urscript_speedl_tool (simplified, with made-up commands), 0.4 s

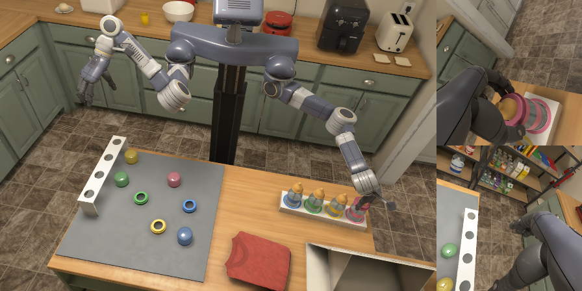R -369 708 877, 0 100 0, -58 0 -82, 96, tips 15 -12 123, 21 106 124, 4 106 125, -13 107 122, -28 104 102. L 625 984 647, 0 100 0, -81 0 -59, 53, tips 15 -12 124, 24 -79 125, 7 -81 125, -10 -40 65, -21 -39 59. Base. Camera 1113, 5 73 68, 100 -7 0

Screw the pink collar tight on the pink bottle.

right: speedl(in_tool([0.000, 0.000, 0.000, 0.00, 0.00, 0.00]), a=5)
right: rq_move(0)
right: set_thumb([0.000, 0.000, 0.000])
right: set_index([0.000, 0.000, 0.000])
right: set_middle([0.000, 0.000, 0.000])
right: set_ring([0.000, 0.000, 0.000])
right: set_little([0.000, 0.000, 0.000])
left: speedl(in_tool([0.002, 0.000, 0.015, 0.00, 0.00, 0.00]), a=5)
left: rq_move(160)
left: set_thumb([0.001, -0.037, -0.010])
left: set_index([-0.002, 0.026, -0.003])
left: set_middle([0.000, 0.021, -0.006])
left: set_ring([0.000, 0.002, -0.009])
left: set_little([0.001, 0.002, -0.007])
set_base([0.000, 0.000, 0.000])
